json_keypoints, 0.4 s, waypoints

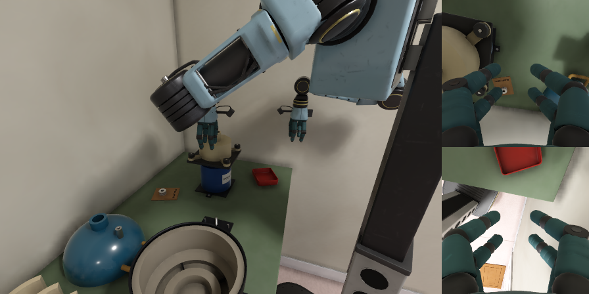R 278 -297 236, 0 0 -100, 53 -85 0, 36, tips 19 -26 131, 19 26 131, -19 26 131, -19 -26 131. L 445 90 288, 0 0 -100, -51 86 0, 36, tips 19 26 131, 19 -26 131, -19 -26 131, -19 26 131. Base. Camera -63 623 594, 59 -70 -40, -77 -64 -1
{"right": {"points": [277.2, -296.6, 356.1, 262.5, -272.8, 236.0, 292.5, -320.6, 236.1], "thumb": [18.6, -26.3, 131.0], "index": [18.6, 26.3, 131.3], "middle": [-18.6, 26.3, 131.3], "ring": [-18.6, -26.0, 131.3]}, "left": {"points": [444.3, 89.9, 407.8, 430.3, 114.0, 287.7, 459.0, 65.7, 287.8], "thumb": [18.6, 26.3, 131.2], "index": [18.6, -26.1, 131.4], "middle": [-18.6, -26.1, 131.4], "ring": [-18.6, 25.8, 131.4]}, "base": [0.0, 0.0, 0.000]}

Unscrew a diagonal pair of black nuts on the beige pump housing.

{"right": {"points": [276.7, -296.2, 356.4, 262.2, -272.3, 236.4, 292.2, -320.1, 236.5], "thumb": [18.6, -26.1, 130.7], "index": [18.6, 26.6, 130.9], "middle": [-18.6, 26.6, 130.9], "ring": [-18.6, -26.3, 130.9]}, "left": {"points": [444.3, 90.4, 407.6, 430.0, 114.6, 287.6, 458.7, 66.3, 287.6], "thumb": [18.6, 25.7, 130.9], "index": [18.6, -26.5, 131.0], "middle": [-18.6, -26.5, 131.0], "ring": [-18.6, 26.3, 131.0]}, "base": [83.5, 2.2, 0.034]}
